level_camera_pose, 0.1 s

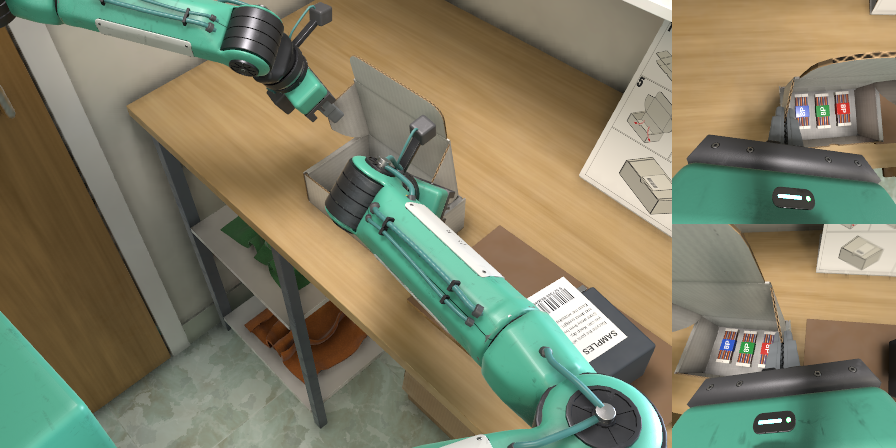R 68 773 708, 45 66 60, 82 -4 -57, 2. L -74 758 875, 43 86 27, 47 4 -88, 2. Base. Camera 909, -7 76 65, 100 9 0
R517693427545566560582496443002 L482689469543586527547504412002 B500500500

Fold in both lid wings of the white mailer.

R514695428559557557569500428000 L481692465546580538563500423000
